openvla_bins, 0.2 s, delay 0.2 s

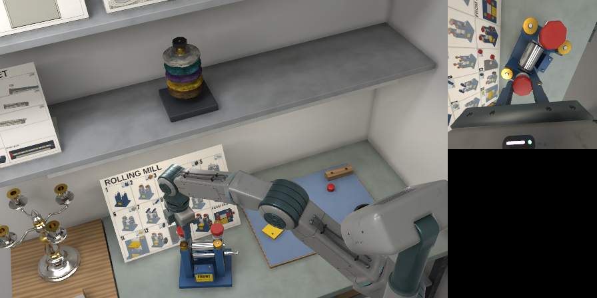R -123 249 1536, 6 73 68, 55 54 -64, 38. Base. Camera 1417, -6 -73 -68

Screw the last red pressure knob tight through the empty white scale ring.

128 128 128 128 130 130 67 128 128 128
